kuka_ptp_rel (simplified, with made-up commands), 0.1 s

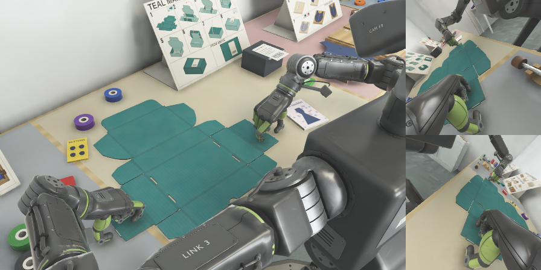R joints 68 47 -70 118 100 -65 -33, 358 -66 4, -1 7 -100, -11 99 7, 30, tips 16 16 107, 16 78 107, 6 43 75, -10 40 67, -22 39 60. L joints 50 100 -63 102 136 -74 -91, 300 423 2, 0 -7 -100, -12 99 -7, 29, tips 16 -16 107, 16 -77 108, 6 -43 74, -10 -40 66, -21 -39 60. Torso joints 248. Base. Camera -172 540 669, 63 -44 -65, -56 -83 2

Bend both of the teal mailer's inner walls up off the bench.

R: PTP_REL {A1 -0.13, A2 -0.60, A3 -0.26, A4 -0.27, A5 -0.35, A6 0.05, A7 0.04}
L: PTP_REL {A1 -0.16, A2 -0.23, A3 -0.16, A4 0.21, A5 -0.15, A6 0.49, A7 0.12}
L: GRIP(29.5)
